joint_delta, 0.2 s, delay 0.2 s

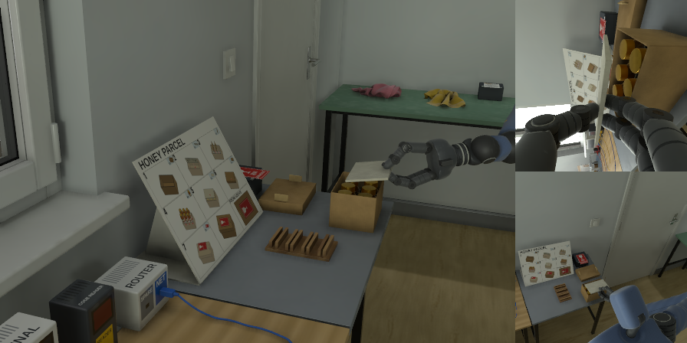R joints 56 71 -113 134 43 -20 -129, 622 -201 151, 83 52 -19, -20 -3 -98, 0, tips 0 -13 176, 15 11 178, -15 10 178. Torso joints 726. Base. Camera 349 1289 661, 38 -86 -33, -91 -41 2

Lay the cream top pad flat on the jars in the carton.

R473494495490529512439499t500515493i500490495m500489495 B500500500
